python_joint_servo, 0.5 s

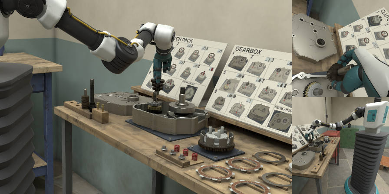R joints 27 49 73 55 -70 -18, 513 -561 173, -1 0 -100, 100 7 -1, 45, tips 15 16 124, 23 76 125, 6 76 125, -10 42 56, -22 41 51. Torso joints 453. Base. Camera -1330 -588 534, 97 4 -23, 5 -100 3
arm.servo_j([0.464, 0.856, 1.282, 0.960, -1.222, -0.308])
arm.gripper.move(0.045)
arm.move_thumb(0.015, 0.016, 0.124)
arm.move_index(0.023, 0.076, 0.125)
arm.move_middle(0.006, 0.076, 0.125)
arm.move_ring(-0.010, 0.042, 0.056)
arm.move_little(-0.022, 0.041, 0.051)
torso.move(0.453)
base.move(0.000, 0.000, 0.000)

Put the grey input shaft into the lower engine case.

arm.servo_j([-0.079, 1.171, 1.524, 1.081, -0.844, 0.145])
arm.gripper.move(0.030)
arm.move_thumb(0.018, 0.048, 0.116)
arm.move_index(0.022, 0.060, 0.122)
arm.move_middle(0.005, 0.060, 0.121)
arm.move_ring(-0.011, 0.042, 0.056)
arm.move_little(-0.021, 0.041, 0.051)
